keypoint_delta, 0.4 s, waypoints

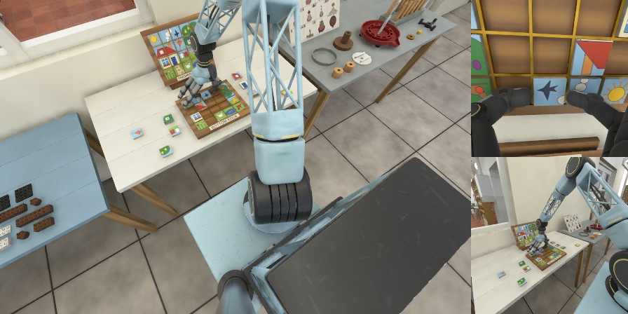R -155 775 767, -9 99 -4, -85 -10 -52, 47, tips 0 -36 157, 30 125 157, 0 34 160, -30 124 157. Camera 803, 0 89 46, 100 0 0

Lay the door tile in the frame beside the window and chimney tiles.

R502491501503501501495500498t500500500i500500500m500500500r500499501
